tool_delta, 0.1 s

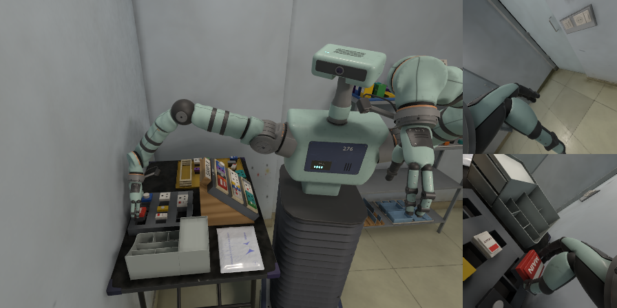R -362 697 827, -11 99 -2, 11 -1 -99, 43, tips 13 11 105, 17 67 106, 3 67 106. L 301 280 388, 0 100 0, 12 0 99, 81, tips 13 10 103, 18 -89 104, 3 -90 105. Base. Camera 783, 0 47 88, 100 -1 0

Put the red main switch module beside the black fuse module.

R500500505500495498485t501512499i500492498m500496499 L500500500 B500500500
